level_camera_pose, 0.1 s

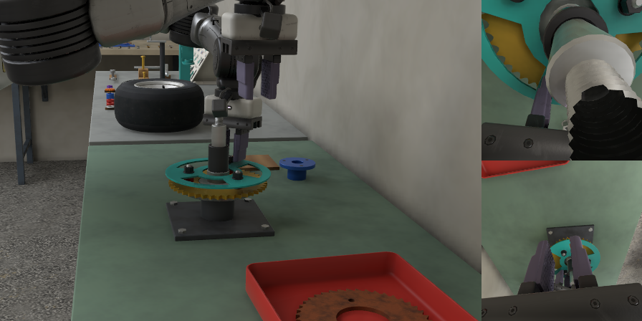R 27 146 908, 0 100 0, -96 0 -30, 23. L -10 306 1159, -2 100 -7, -92 1 40, 23. Base. Camera 418, 1 27 96, 100 -3 0
R507537477500600500404500470023 L498577540498600493408501540023 B500500500

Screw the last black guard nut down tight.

L496577540501600493400501493023
